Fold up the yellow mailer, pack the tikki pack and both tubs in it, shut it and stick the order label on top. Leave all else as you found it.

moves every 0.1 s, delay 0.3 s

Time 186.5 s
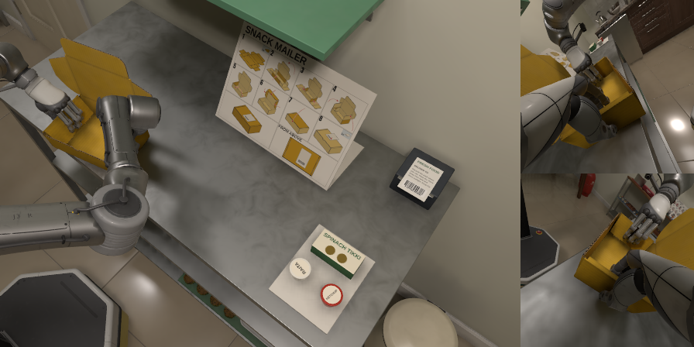C558 R408752425508600496410508543004t517542633i523561634m506562635r489562631e436676336 L359748449509600495410510543031t515472634i525426635m506423635r489427631e246694446

L498500499t499489498i500503500m500502500
L497499500t499488497i500504499m500502500r500501500
L497499500500500500500t499488497i500506499m500503500r500502500
L497498500t499488497i499507499m500504500
L497497500500500500500t498488496i499507498m500504499r500502500
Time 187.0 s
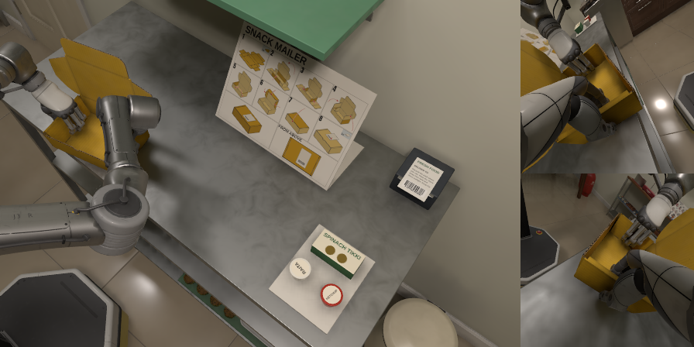C558 R409752425508600496410508543004t517542633i523561634m506562635r489562631e436676336 L358750449493600503410492543021t516467633i524431635m506428634r489430631e254693449

L497496500500500501500t498488496i499507498m500504499r500503500
L496497501t498487496i499510497m500504499r500503500
L497498501t498488496m500504499r500503499
Lt497488496i499511497m500505499r500504498
L499500499t497488496i499511497m500505499r500504499
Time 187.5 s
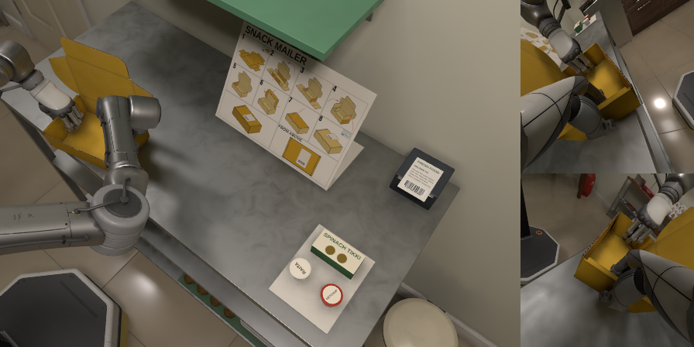C558 R409752425507600496410508543004t517542633i523561634m506562635r489562632e436676336 L357749450492600504410491543011t517461632i524433634m506432634r489433632e253693449

L499503499t497487495i499511496r500503499
L499504499t497485495i499512496m500504499
L499503499t497483494m500504499r500502499
Lt496482493i498513495m500505498
Lt496480492i498514495m500506498
